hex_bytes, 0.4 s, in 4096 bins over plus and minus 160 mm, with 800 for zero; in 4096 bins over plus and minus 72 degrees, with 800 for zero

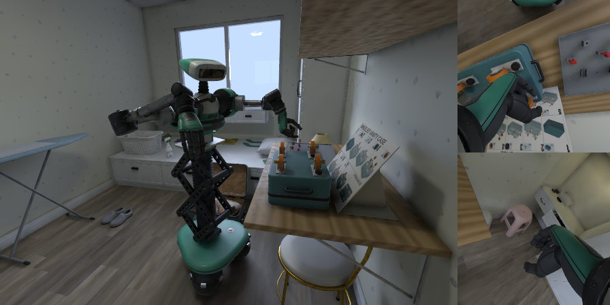R -113 220 709, 1 100 0, 34 0 -94, 42, tips 15 18 125, 21 75 125, 4 76 125, -12 76 122, -28 78 109. L 339 252 1090, 89 45 -3, 45 -88 18, 14, tips 15 -26 124, 15 -67 125, 6 -44 75, -10 -40 66, -21 -39 59. Base. Camera 1336, -1 30 95, 100 4 0

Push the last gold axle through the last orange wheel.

8008008008008008008FA800800800800800800800800800800800800800800800B128479869178946BBD94800800800800800800800800800800800800800800800800800800
